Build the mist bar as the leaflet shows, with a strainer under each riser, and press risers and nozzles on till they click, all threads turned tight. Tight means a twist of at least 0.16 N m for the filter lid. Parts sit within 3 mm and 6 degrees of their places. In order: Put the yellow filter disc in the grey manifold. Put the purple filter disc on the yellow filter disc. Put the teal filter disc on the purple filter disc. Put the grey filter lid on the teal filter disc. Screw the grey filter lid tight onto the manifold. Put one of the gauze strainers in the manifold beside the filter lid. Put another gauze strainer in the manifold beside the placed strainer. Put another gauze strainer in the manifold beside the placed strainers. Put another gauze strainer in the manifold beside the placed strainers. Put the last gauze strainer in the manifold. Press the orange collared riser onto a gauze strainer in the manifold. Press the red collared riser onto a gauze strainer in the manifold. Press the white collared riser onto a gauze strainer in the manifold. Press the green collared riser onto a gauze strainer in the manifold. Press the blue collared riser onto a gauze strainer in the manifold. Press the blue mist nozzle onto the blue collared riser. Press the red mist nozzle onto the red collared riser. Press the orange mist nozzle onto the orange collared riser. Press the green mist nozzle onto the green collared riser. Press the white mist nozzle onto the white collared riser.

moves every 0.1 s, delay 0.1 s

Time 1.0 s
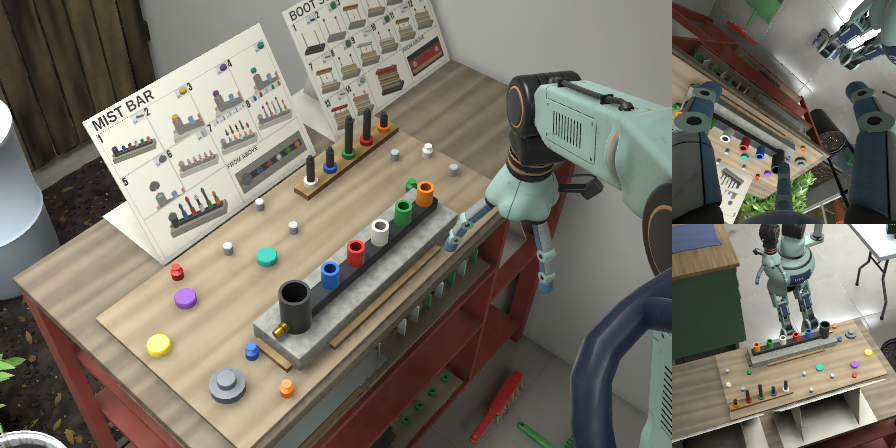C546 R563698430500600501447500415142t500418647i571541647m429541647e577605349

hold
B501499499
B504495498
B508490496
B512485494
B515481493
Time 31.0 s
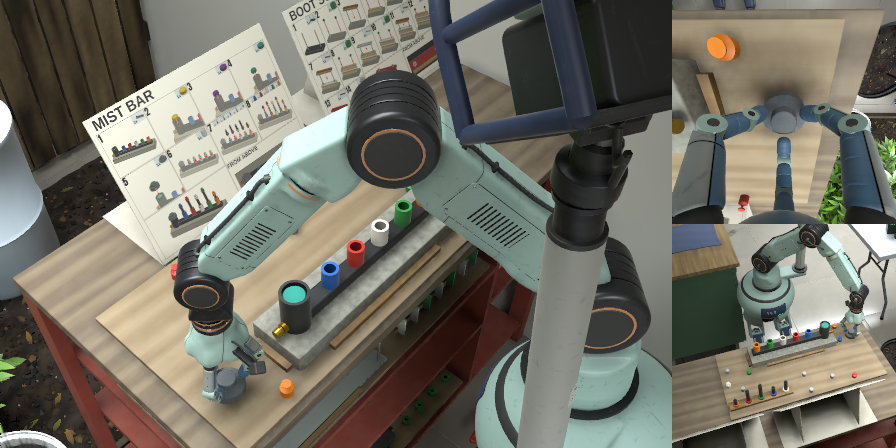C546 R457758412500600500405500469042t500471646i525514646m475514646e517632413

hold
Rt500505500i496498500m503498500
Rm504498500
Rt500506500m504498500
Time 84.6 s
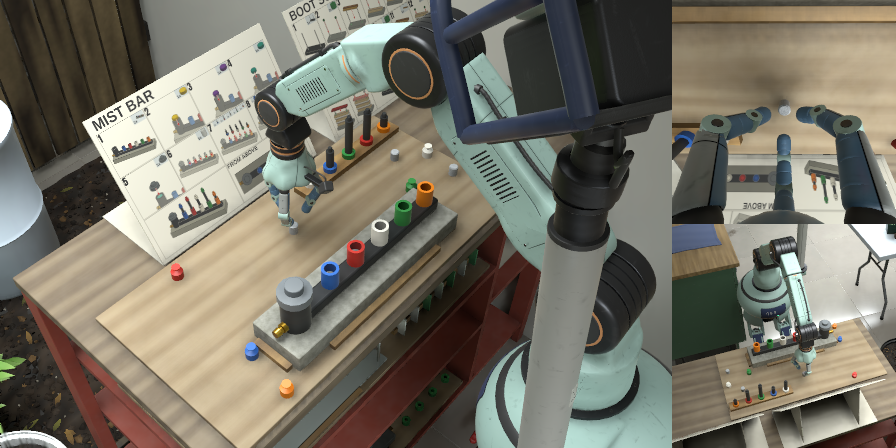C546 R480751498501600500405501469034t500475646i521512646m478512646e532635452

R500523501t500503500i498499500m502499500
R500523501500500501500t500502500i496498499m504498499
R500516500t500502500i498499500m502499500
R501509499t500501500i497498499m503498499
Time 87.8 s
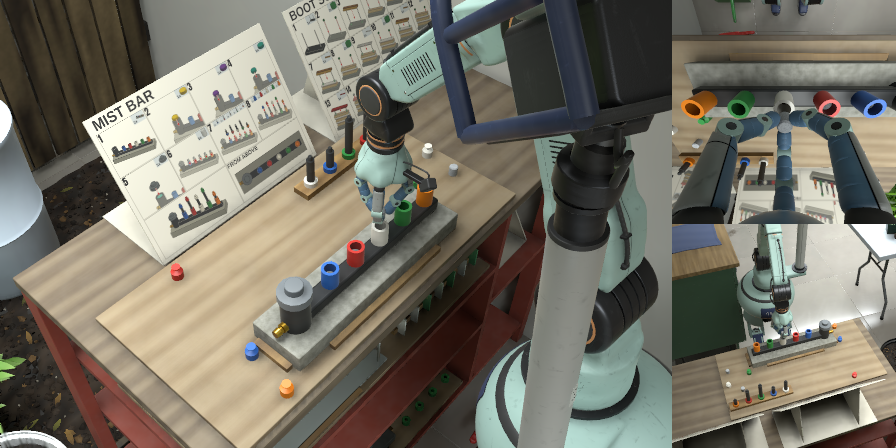C546 R520730478500600500405500469013t500486646i513507646m487508646e562607430

R500500500
R501501500
R501504500
R501508500
R501509500
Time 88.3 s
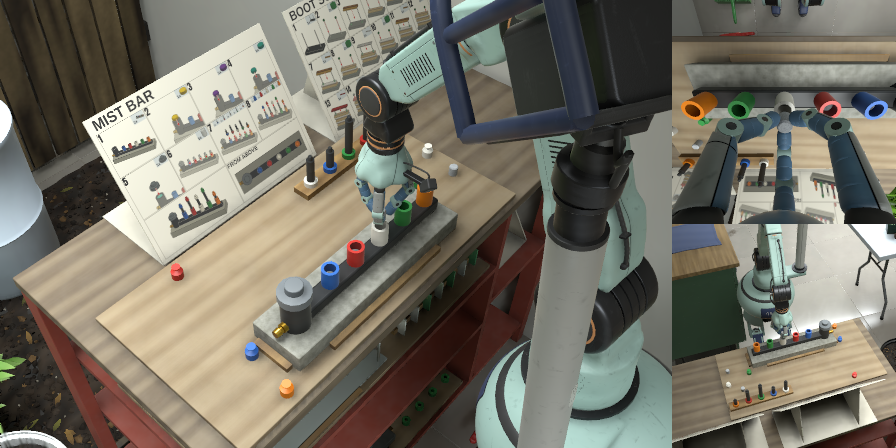C546 R521731478500600500405500469013t500486646i513507646m487508646e561608431

R500508500i490496495
R500508500
R500508500
R500505500
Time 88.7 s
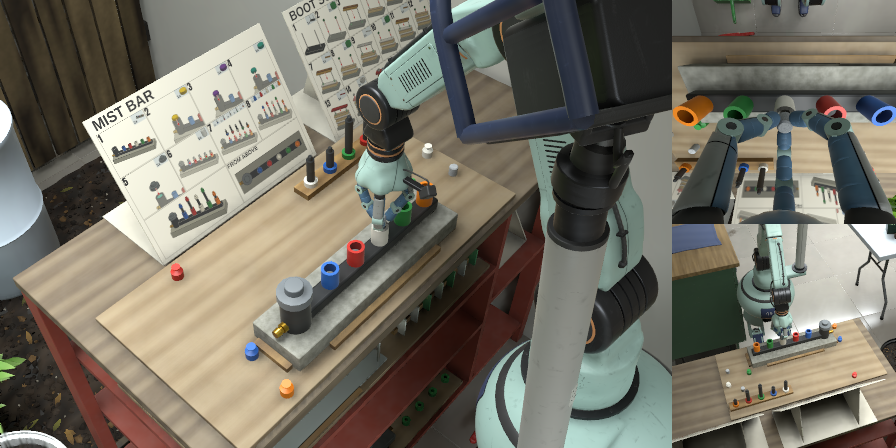C546 R521735478500600500405500469013t500486646i513508646m487508646e560609433

hold
R500500500
hold
Rt500505498i493496497m507496497
Rt500502499i498499499m502498499
Rt500499500i501501500m499501500
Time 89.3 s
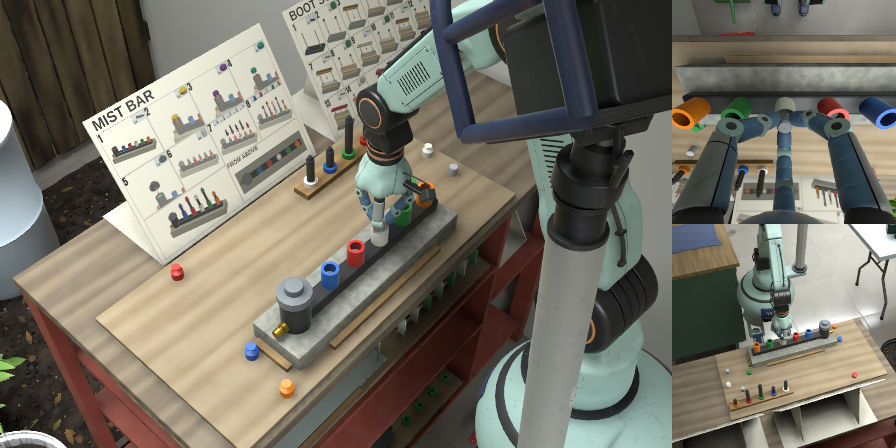C546 R521736478500600500405500469014t500486646i513508646m487508646e560609433

Rt500497500i503502500m497502500
Rt500495500i504502500m496502500
hold
Rt500496500
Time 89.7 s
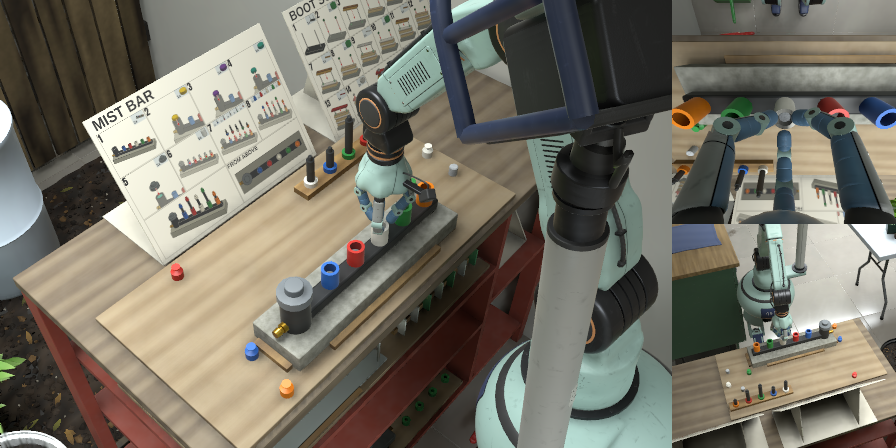C546 R521736478500600500405500469023t500481646i517510646m483510646e560609433

Rt500497500m498501500
R500498501t500494500i504502500m496502500
R501490506500501500500m496502500
R502482513500502500500
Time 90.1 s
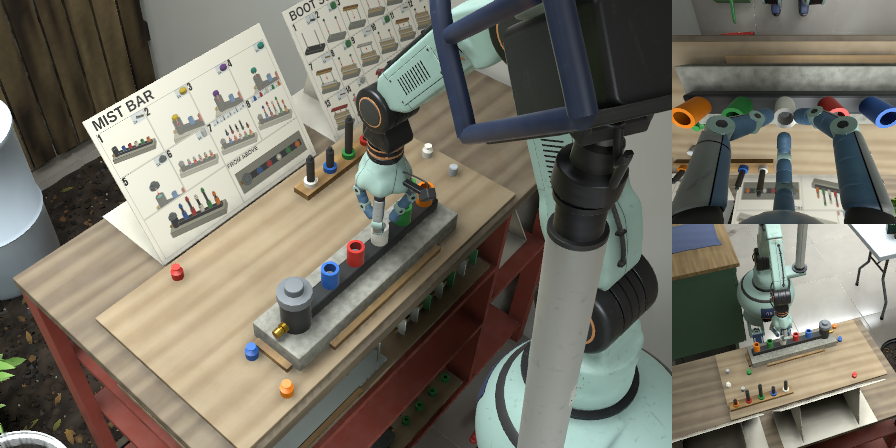C546 R521734479500600500405500470031t500476646i520512646m480512646e560609433

R505485529500503500500
R507493544500504500500
R508501553500505500500
R508504553500505500500
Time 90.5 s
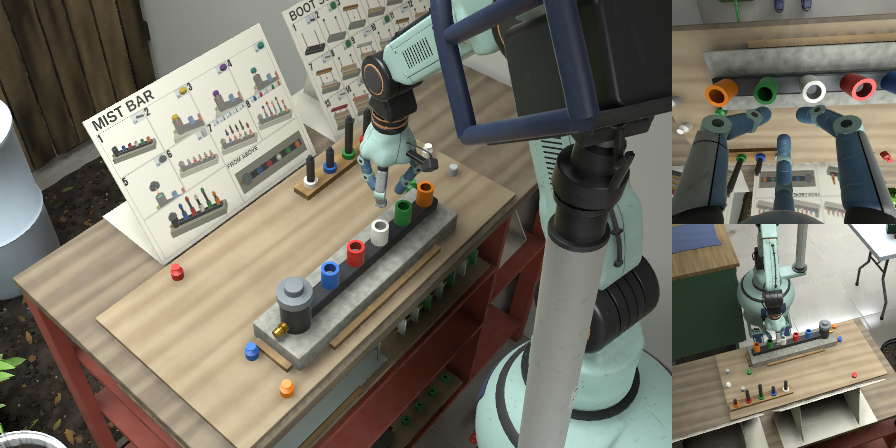C546 R524730496500600500403500475034t500475646i521512646m478512646e560611440

R508507552500505500500
R508509551501505500500
R508512551501505500500
R508514551501505500500
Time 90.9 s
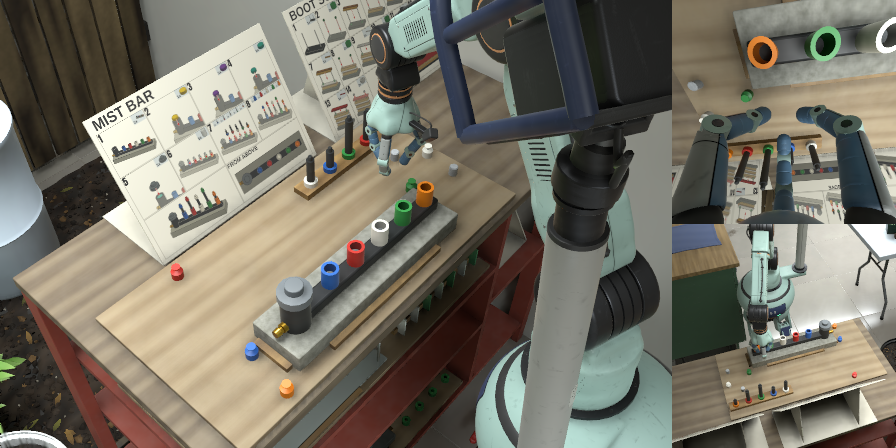C546 R527734518500600499402499482034t500475646i521512646m478512646e558620455

R508517551501505500500
R508518549501505499500
R507520547501505500500
R507522545501505500500
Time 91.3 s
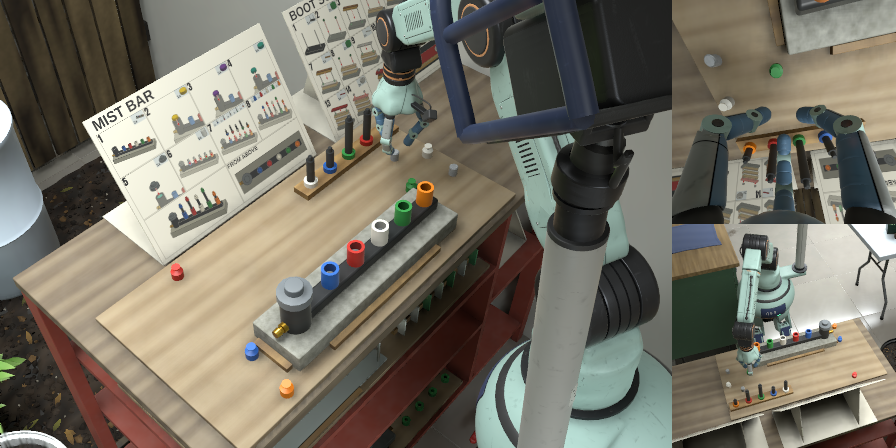C546 R531741540500600499401500490034t500475646i521512646m478512646e557634470

R506524536501505500500
R504523526
R501514513502502500500
hold
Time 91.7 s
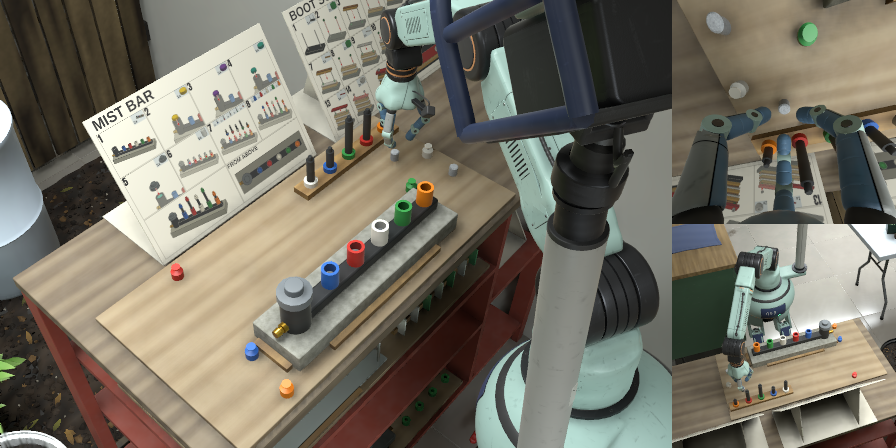C546 R533750551500600499400500495034t500475646i521512646m478512646e557646479

hold
hold
R499514499
R499527498t500503500i498499500m502499500
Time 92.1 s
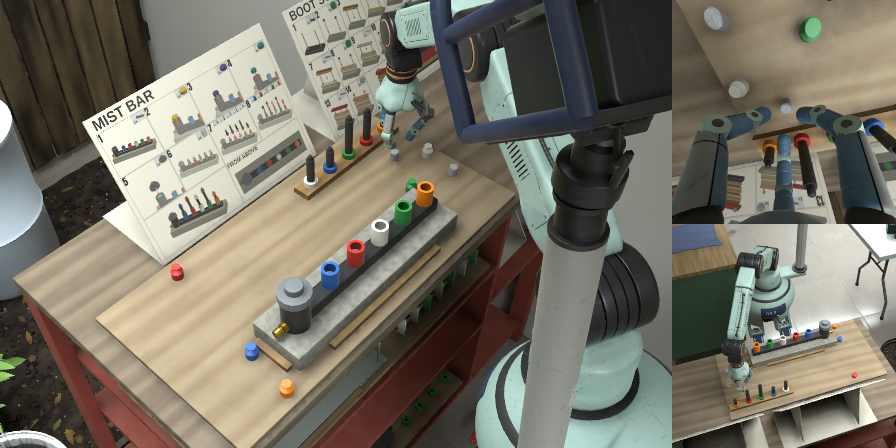C546 R532752551500600500400500495034t500475646i521512646m478512646e556646479

R499526499t500502499i497498499m504498499
R500517500t500502500i498499500m502499500
R500508500t500502500i497498499m503498499
Rt500501501i500500501m500500501
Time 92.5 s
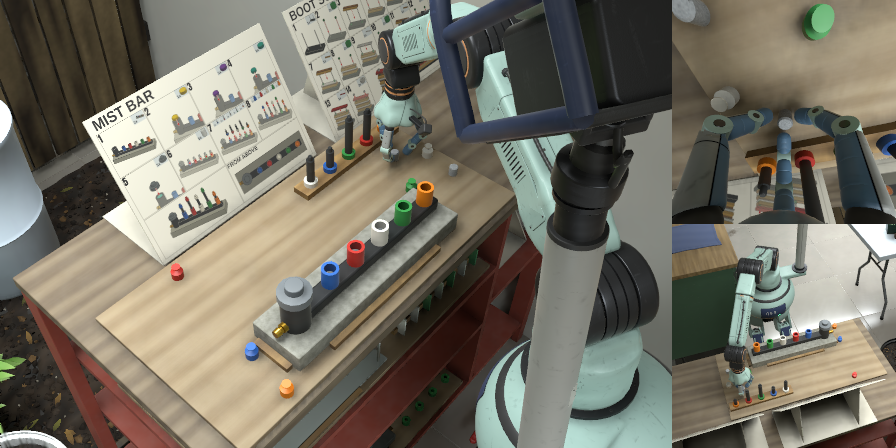C546 R532760551500600500400500495028t500477646i519511646m481511646e555650481

Rt500502499i497499499m503498499
Rt500503501i498499501m503499501
Rt500504501i497498501m504498501
Rt500503501m503498501
Rt500505500i496498500m504497500
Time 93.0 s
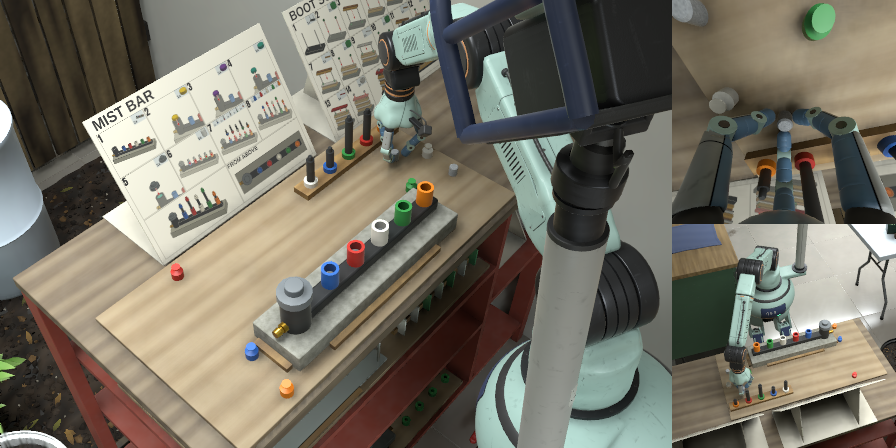C546 R532760551500600500400500495022t500481647i517510647m484509647e555650481

Rt500503500i497499500m502499500
Rt500504498i495497497m505497497
Rt500507497i492495496m509495495
Rt500509496i489493494m512493494
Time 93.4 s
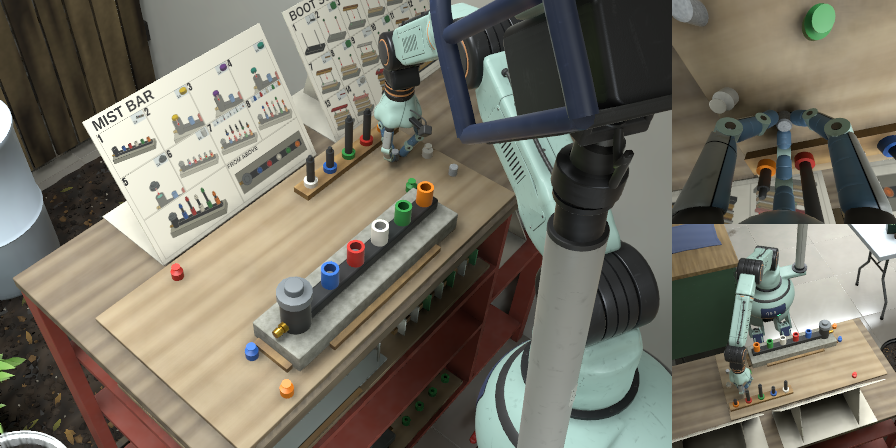C546 R532760551500600500400500495015t500484646i514508646m487507646e555650481

Ri490494495m510494495
hold
hold
R500488496500499500500
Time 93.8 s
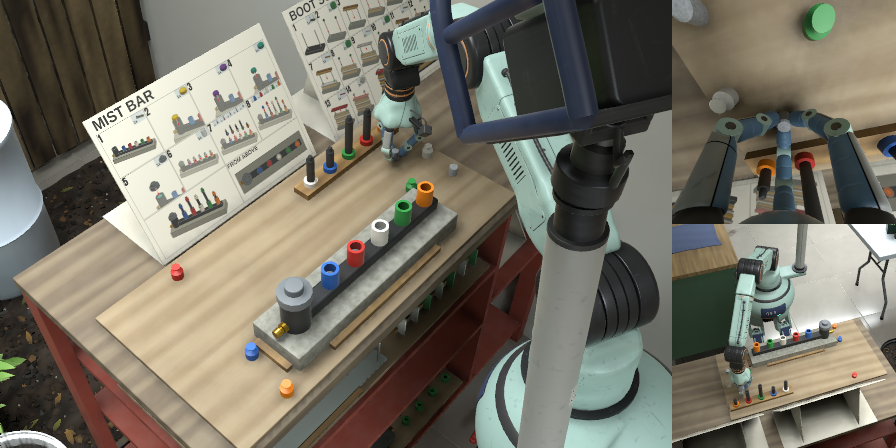C546 R532760551500600500400500495013t500485646i513508646m488507646e555650481

R500476489500497500500
R499471474500496500500
R499473461499495500500
R499475454499494500500
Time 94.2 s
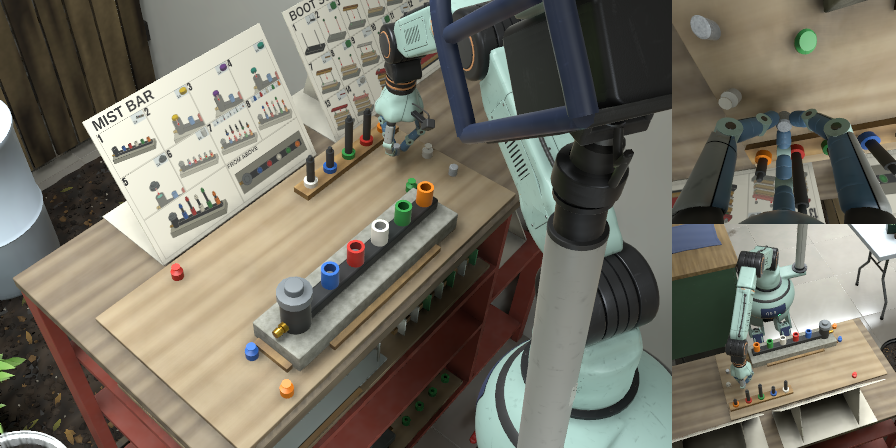C546 R532751543500600501400500491013t500485646i513508646m488507646e556637473

R500477452499494500500
R499477451499494500500
R499478451499494500500
R499478452499494500500
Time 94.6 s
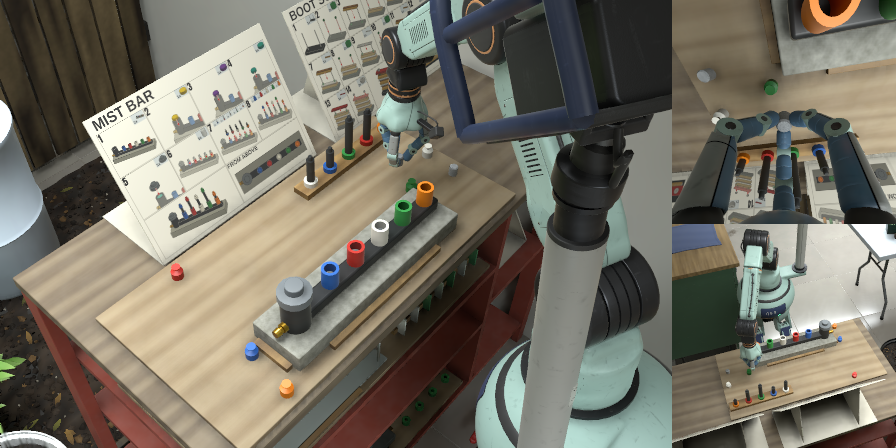C546 R532740522500600501402500482013t500485646i513508646m488507646e558622457

R499478452499494500500
R500479451499494499500
R500481452499495499500
R499489459499495500500
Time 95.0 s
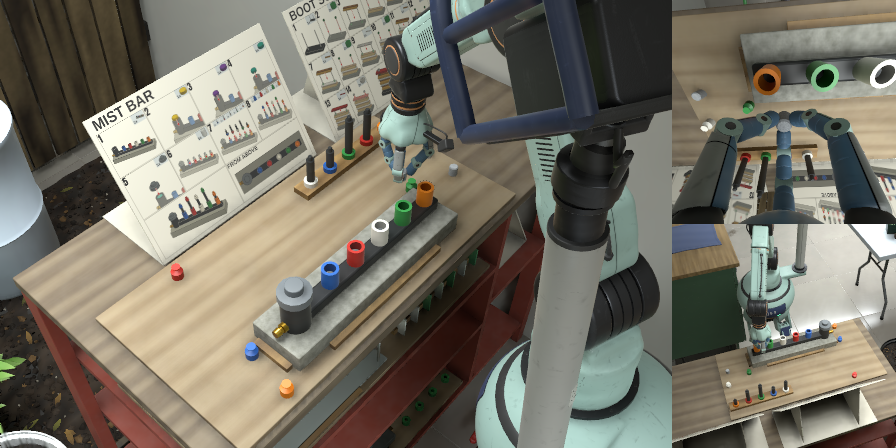C546 R532731502500600501404500474013t500485646i513508646m488507646e563611440

R499498469499496500500
R500502484
R500501495
hold
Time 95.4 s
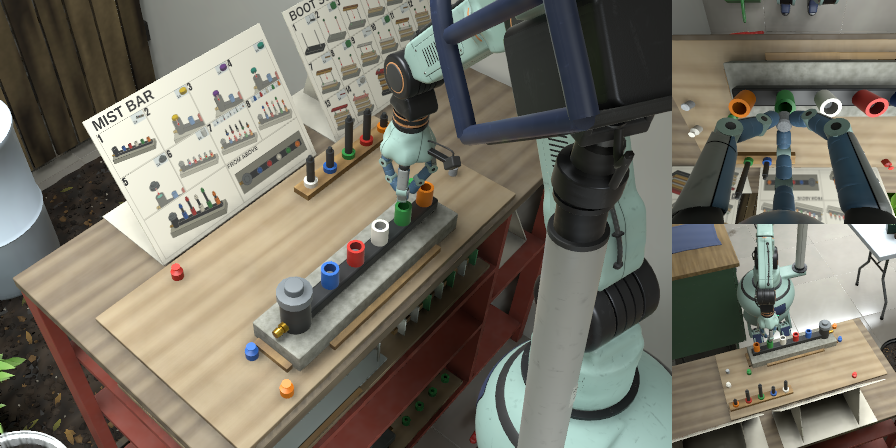C546 R531730491500600500405500469013t500485646i513508646m488507646e564608435

hold
R500504500
R500509500
R500510500
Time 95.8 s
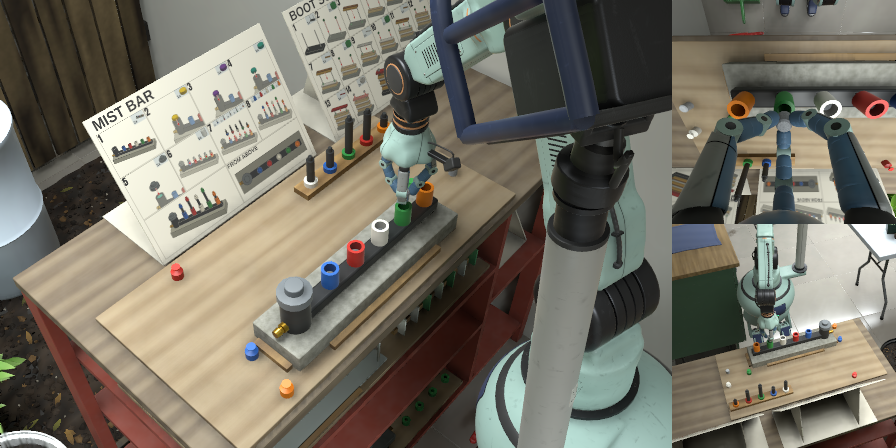C546 R531732491500600500405500469013t500485646i513508646m488507646e563609436

R500508500
R500508500
R500508500
R500505500
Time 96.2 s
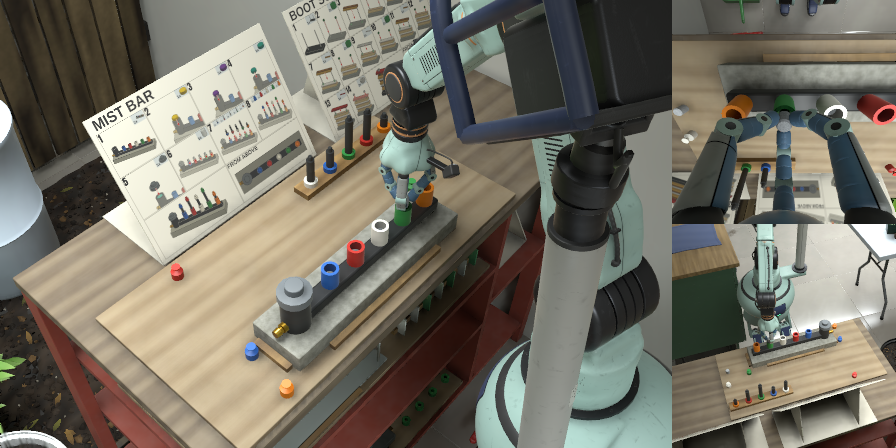C546 R531735491500600500405500469013t500485646i513508646m488507646e562610438

hold
hold
Rt500506497i493495497m508496496
R500500500t500502499i498498499m503499499
Rt500499500i501501500m499500500
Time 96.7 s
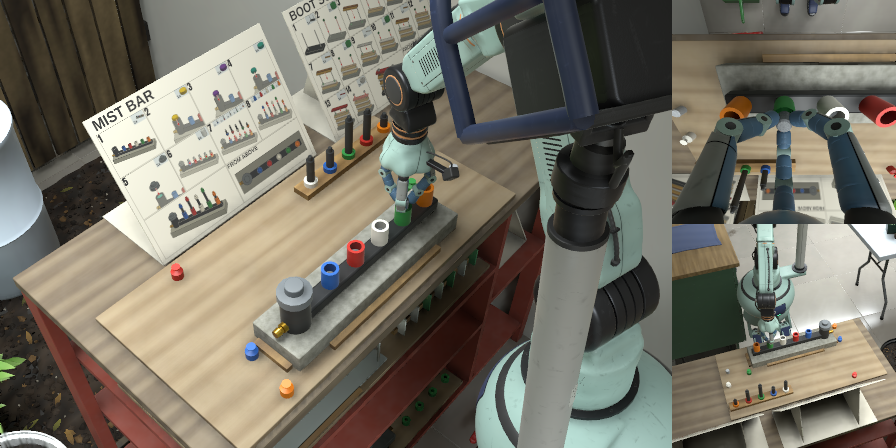C546 R531736491500600500405500469014t500485646i513508646m488507646e562610439

Rt500497500i502502500m497501500
Rt500495500i504503500m496502500
Rt500494500i505503500m494504500
Rt500496500i503501500
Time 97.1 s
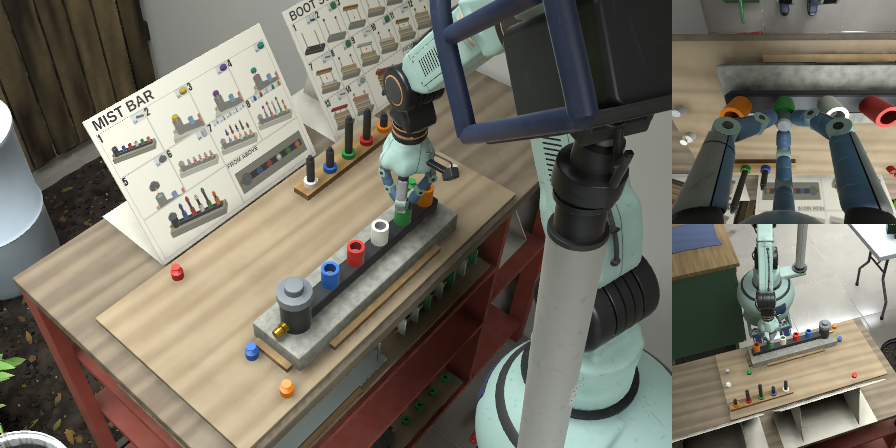C546 R531736491500600500405500469021t500481646i516510646m485508646e562610439

Rm497502500
R500498500t500496500i504502500m496502500
R502488504
R506478510
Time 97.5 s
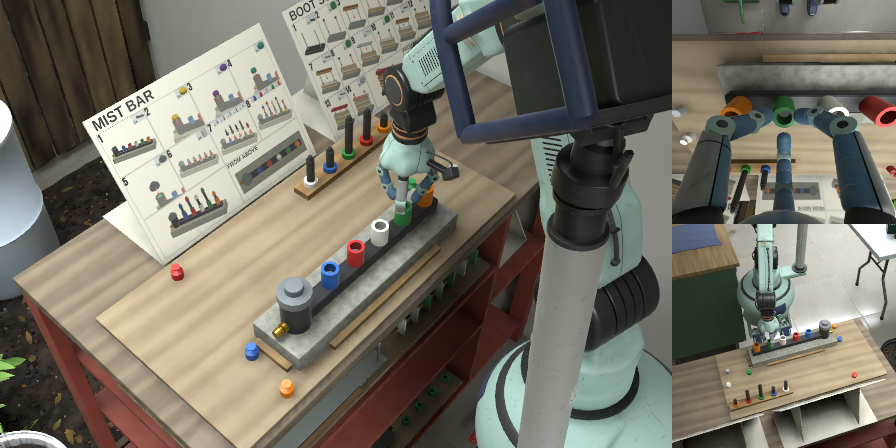C546 R531735491500600500405500469031t500476646i520512646m480512646e563610438

R515477523m499501500
R523482536
R527491543
R528500545
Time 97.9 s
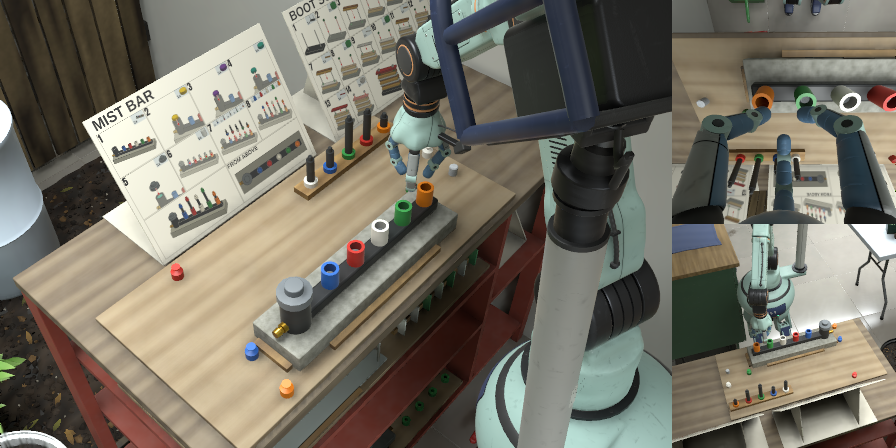C546 R539726502500600500405500469035t500474647i522513646m478513646e566610441

R527509543
R526515542
R525522541
R525528539
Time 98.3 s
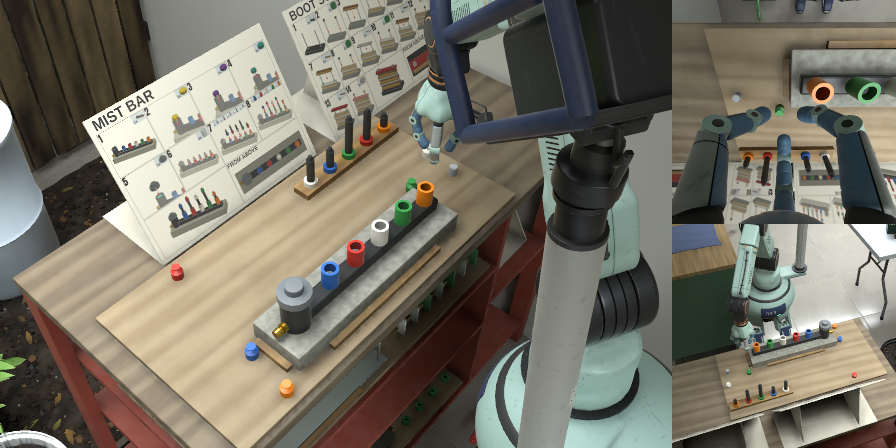C546 R550730521500600499405500469035t500474647i522513646m478513646e567618455

R523533536
R520535533
R515533525
R510528516501499500500
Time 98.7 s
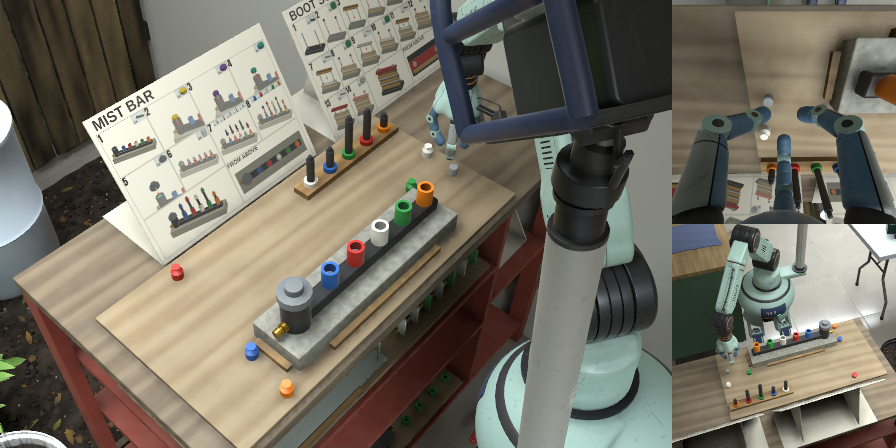C546 R560744536500600499405500469035t500474647i522513646m478513646e569629470

R505517508
R501506502501500500500
hold
hold
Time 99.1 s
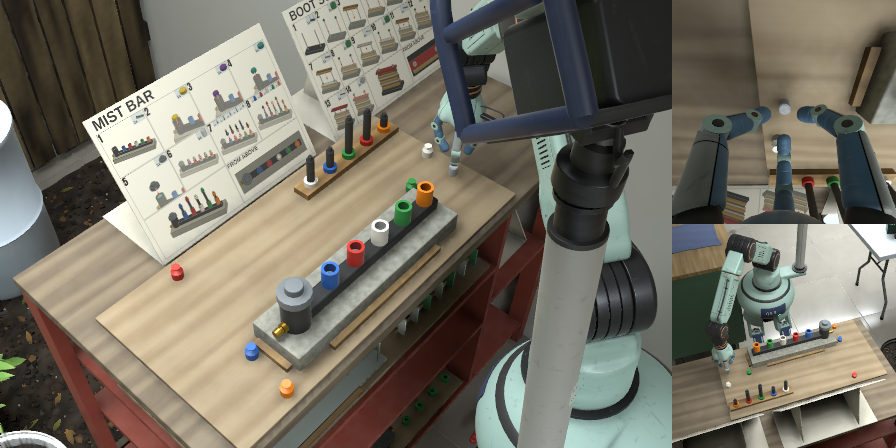C546 R562750539500600500405500469035t500474647i522513646m478513646e570632473

R500514500
R500526500t500503500i497498500m502499500
R500525501t500503499i496498499m504498499
R500516500t500503500i498499500m502499500
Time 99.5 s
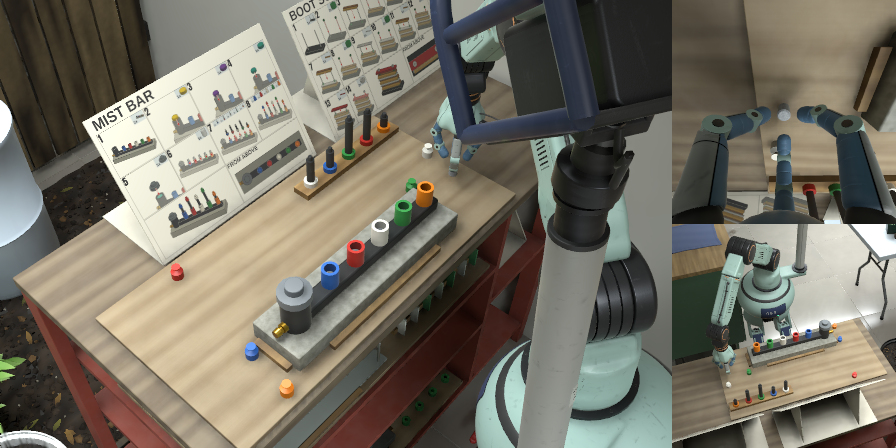C546 R562757539500600499405500469033t500476646i521512646m479512646e569636476

R500508500t500503499i497498499m503498499
Rt500499500i501500500m499500500
R500500500t500502499i496498499m504498499
Rt500504501i497498501m504498501
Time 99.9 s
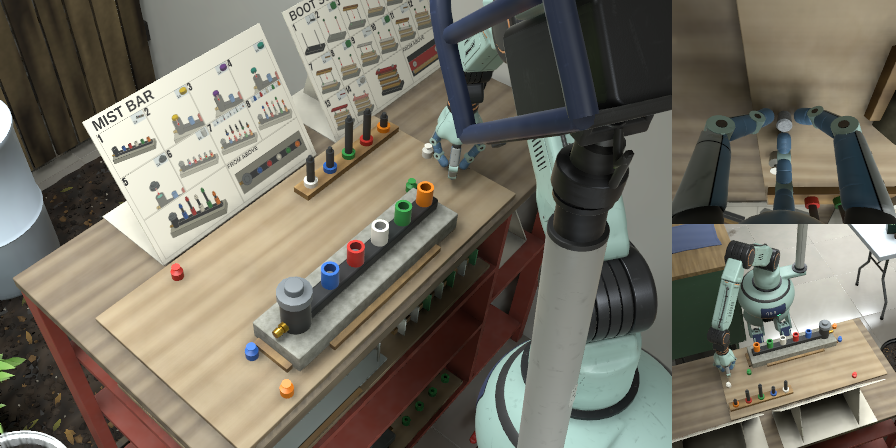C546 R562760539500600500405500469028t500478646i519511646m481511646e569637477

Rt500500501i499500500m501500500
Rt500503499i496498498m504497498
Rt500505500i497498500m504498500
Rt500504500i498499501m502498501
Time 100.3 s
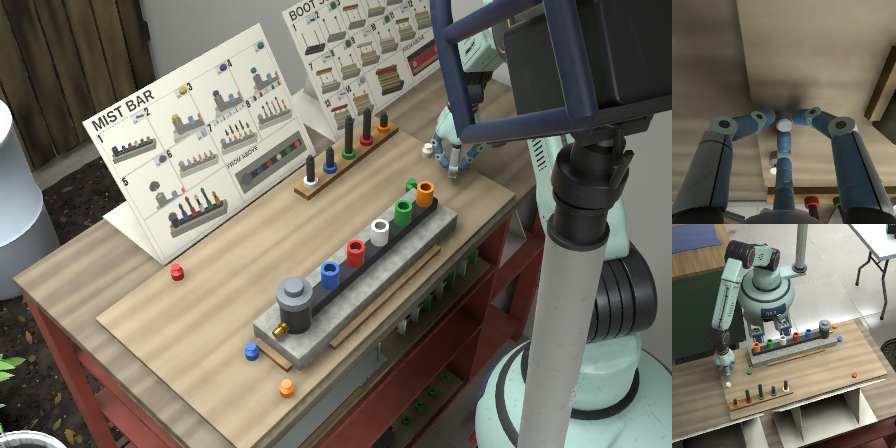C546 R562760539500600500405500469021t500481646i515509645m485509645e569637477

Rt500503501i499499502m501499502
Rt500499500i497498500m502499500
Rt500502499i497498498m503498498
Rt500506497i494496496m507496496
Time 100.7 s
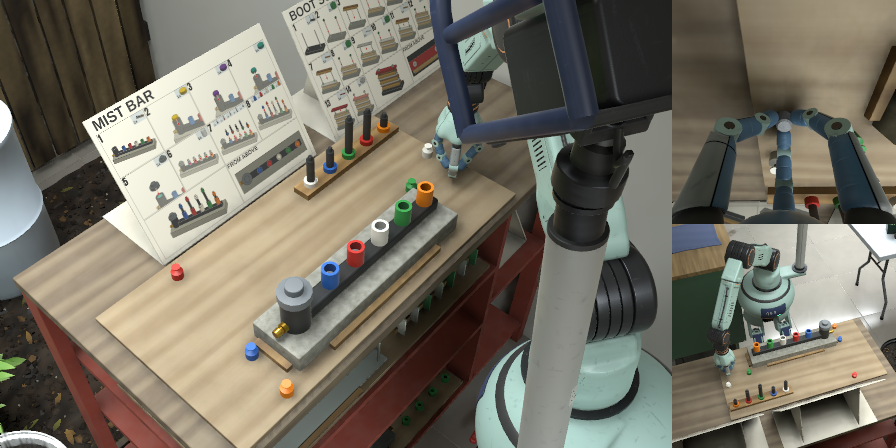C546 R562760539500600500405500469017t500483647i514508647m486508647e569637477

Rt500509496i491495494m510494494
Ri491495495m510495495
hold
hold
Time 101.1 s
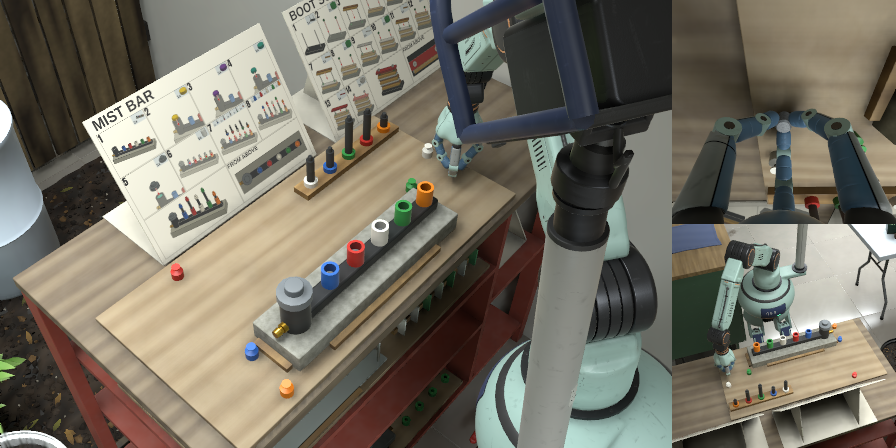C546 R562760539500600500405500469013t500485646i513507645m487507646e569637477

R499488498
R497474494
R492466485
R487463476
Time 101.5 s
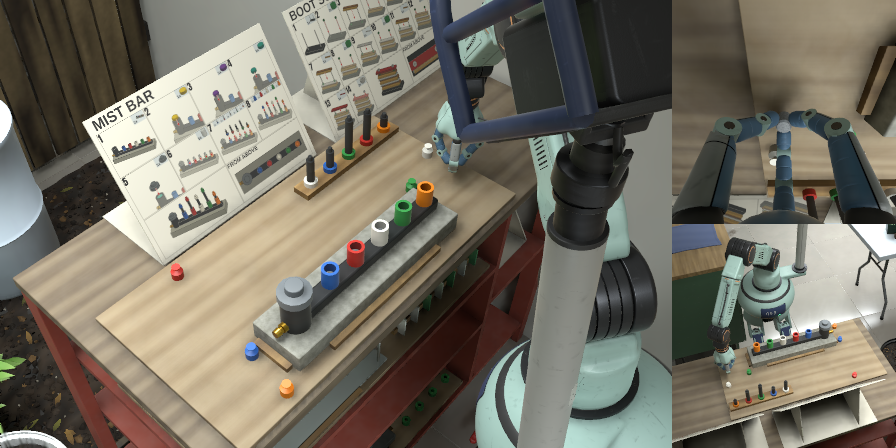C546 R561753537500600500405500469013t500485646i513507645m487507646e569631471

R484463469
R482466466
R481470465
R480472463
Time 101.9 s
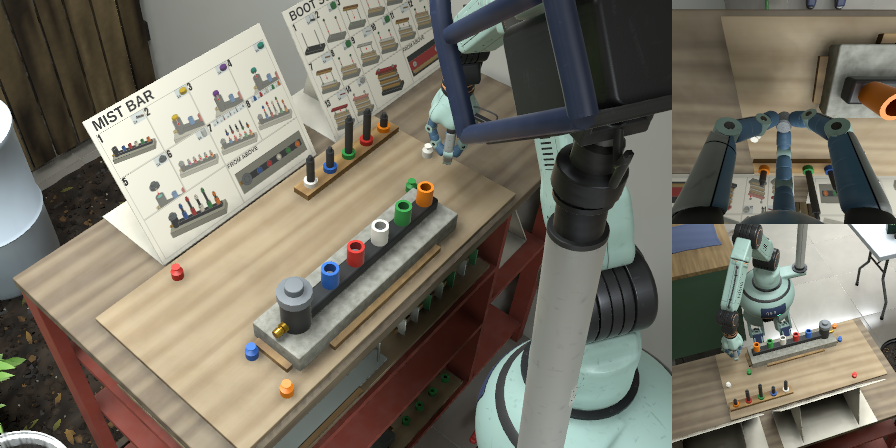C546 R554738524500600501405500469013t500485646i513507645m487507646e567618456

R479475461
R480481461
R483493467
R487503475
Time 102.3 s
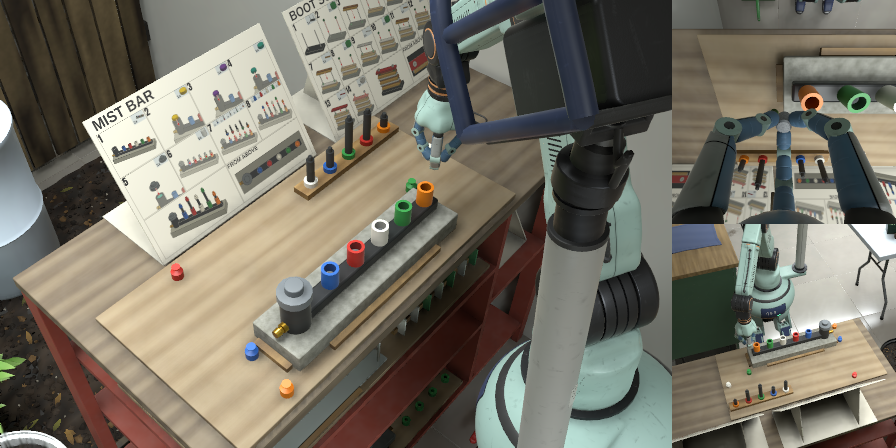C546 R545728508500600501405500469013t500485646i513507645m488507646e567611442

R492505487
R497502496
Ri492496496
hold
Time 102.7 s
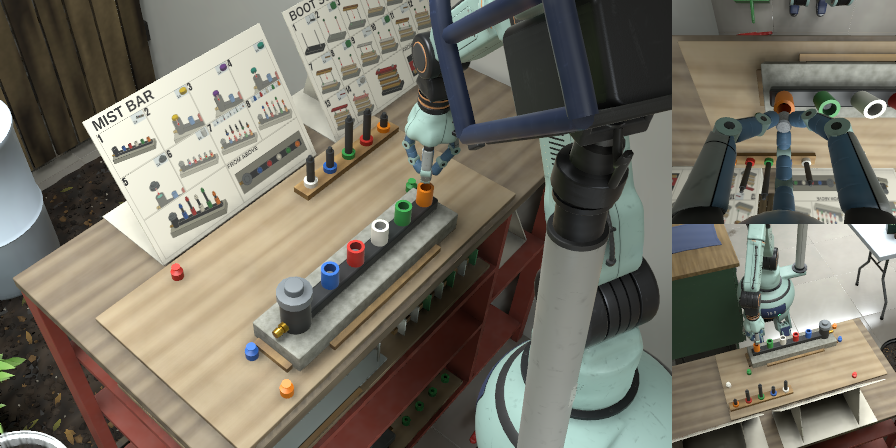C546 R543730503500600500405500469013t500485646i513507645m487507646e566610441

R500501501
R500505501
R500509501
R500510500
R500508500
